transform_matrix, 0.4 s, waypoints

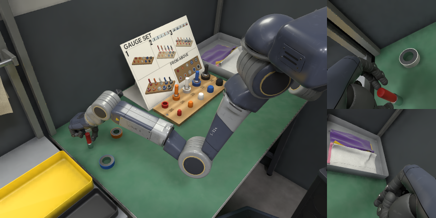R 450 -298 1092, 9 0 -100, 100 -4 9, 0, tips 21 44 80, 17 48 124, 6 43 74, -10 40 66, -22 39 60. L 411 621 904, 5 4 -100, -73 -69 -6, 31, tips 15 -24 124, 24 -70 125, 6 -70 125, -10 -40 66, -22 -39 59. Base. Camera -311 602 1602, 71 -27 -65, -36 -93 0
right matrix: 0.041 0.995 0.091 0.450 0.999 -0.041 0.001 -0.298 0.005 0.091 -0.996 1.092; gripper: 0.000; thumb: 0.021 0.044 0.080; index: 0.017 0.048 0.124; middle: 0.006 0.043 0.074; ring: -0.010 0.040 0.066; little: -0.022 0.039 0.060
left matrix: 0.687 -0.725 0.045 0.411 -0.727 -0.686 0.041 0.621 0.001 -0.061 -0.998 0.904; gripper: 0.031; thumb: 0.015 -0.024 0.124; index: 0.024 -0.070 0.125; middle: 0.006 -0.070 0.125; ring: -0.010 -0.040 0.066; little: -0.022 -0.039 0.059
base: 0.000 0.000 0.000

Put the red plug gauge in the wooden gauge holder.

right matrix: 0.041 0.995 0.091 0.450 0.999 -0.042 0.001 -0.297 0.005 0.091 -0.996 1.092; thumb: 0.021 0.044 0.081; index: 0.017 0.047 0.124; little: -0.023 0.039 0.060
left matrix: 0.687 -0.725 0.047 0.410 -0.727 -0.686 0.042 0.621 0.002 -0.063 -0.998 0.897; middle: 0.006 -0.069 0.125; little: -0.021 -0.039 0.059
